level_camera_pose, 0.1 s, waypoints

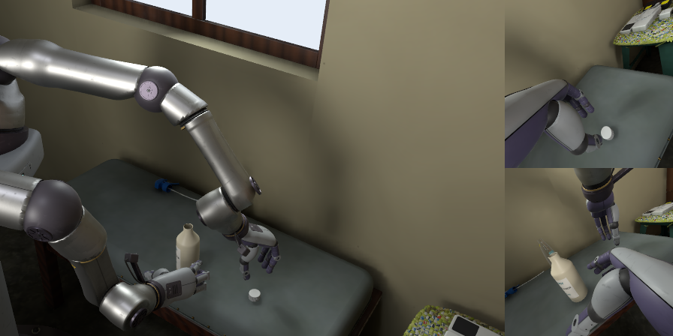R -124 901 937, -20 54 81, 97 0 24, 106, tips 16 -12 136, 28 115 137, 6 116 138, -18 116 134. L 79 891 947, -1 100 0, -83 -1 -55, 44, tips 16 -21 137, 25 -82 138, 6 -81 138, -15 -82 134. Camera 989, 4 53 85, 100 -7 0
R469725484480554581597500524106t500500500i500500500m500500500r500500500 L520723487499600500417499445044t500500500i500500500m500500500r500500500

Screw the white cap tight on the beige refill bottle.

R469725484480555581597499525106 L520736487500600500417500445044
